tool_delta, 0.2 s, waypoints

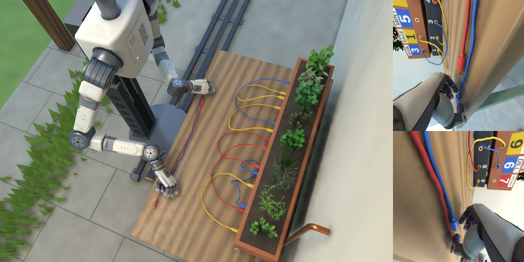R -294 1417 344, -31 67 -68, 91 0 -41, 14, tips 17 26 107, 17 68 108, 6 43 75, -10 41 66, -21 39 60. L -95 1419 937, 25 67 70, -94 0 33, 16, tips 17 -25 106, 17 -68 108, 6 -44 75, -10 -40 66, -22 -39 60. Base. Camera 1422, -9 90 42, 99 10 0

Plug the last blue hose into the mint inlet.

R502500501500500500501t500499500i500500500m500500500r500500499l500500500 L501500501500500500501t500500500m500500500r500500501l500500500 B500500500
